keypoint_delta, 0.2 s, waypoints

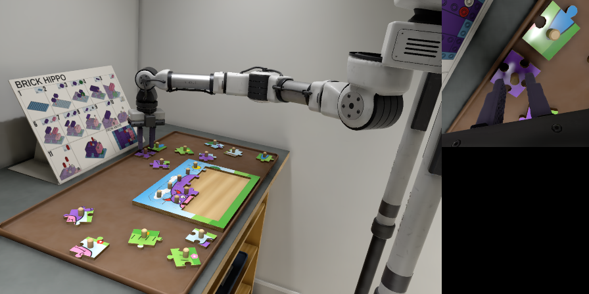R -208 438 1119, 1 100 0, 88 -1 47, 27. Base. Camera 482, 4 35 94, 99 -10 0

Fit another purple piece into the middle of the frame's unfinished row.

R500515500500499499500499499 B500500500
